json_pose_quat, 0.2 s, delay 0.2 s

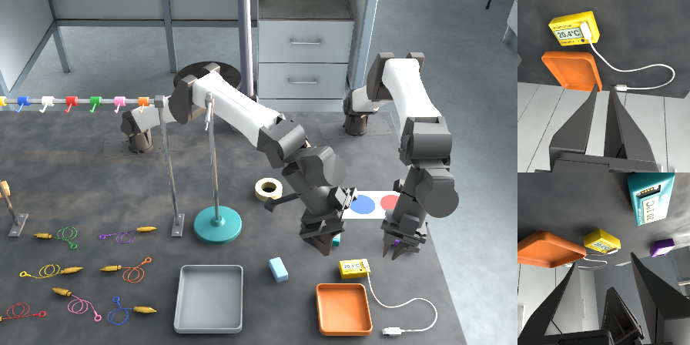R 503 110 69, 33 55 -77, -86 50 -1, 62. L 569 216 93, 35 -30 -89, 46 88 -12, 16. Camera 1161 -135 897, -72 11 -68, 13 99 1
{"right": {"position": [0.503, 0.110, 0.069], "rotation": [0.295, -0.471, 0.815, 0.165], "gripper": 0.062}, "left": {"position": [0.569, 0.216, 0.093], "rotation": [0.208, 0.216, 0.947, -0.113], "gripper": 0.016}}

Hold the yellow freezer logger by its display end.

{"right": {"position": [0.506, 0.112, 0.069], "rotation": [0.299, -0.471, 0.813, 0.166]}, "left": {"position": [0.567, 0.216, 0.087], "rotation": [0.202, 0.216, 0.949, -0.114]}}
